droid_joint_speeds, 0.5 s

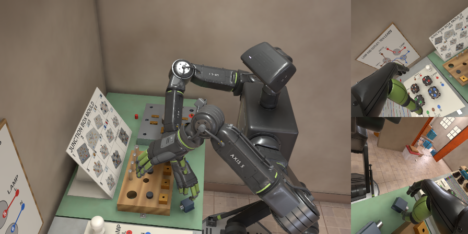R joints 104 -4 -117 95 -41 37 118, 281 152 93, 0 -2 -100, -63 78 -1, 48, tips 15 15 124, 23 78 125, 6 78 125, -10 40 66, -21 39 60. L joints 12 115 30 103 112 -89 24, 352 391 471, 0 0 -100, -100 0 0, 96, tips 15 12 123, 21 -106 124, 4 -106 125, -13 -107 122, -28 -104 102. Torso joints 422. Base. Camera 278 1019 1173, 6 -77 -63, -99 -10 3

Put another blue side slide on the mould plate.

[-0.25, 0.00, 0.05, -0.07, -0.35, 0.02, 0.17, 0.51, 0.000, 0.000, 0.000, 0.000, 0.000, 0.000, 0.000, 0.000, 0.000, 0.000, 0.000, 0.000, 0.000, 0.000, 0.000, 0.01, 0.00, 0.00, 0.00, 0.00, 0.00, 0.00, 0.00, 0.000, 0.000, 0.000, 0.000, 0.000, 0.000, 0.000, 0.000, 0.000, 0.000, 0.000, 0.000, 0.000, 0.000, 0.000, 0.000, 0.000, 0.000, 0.000]
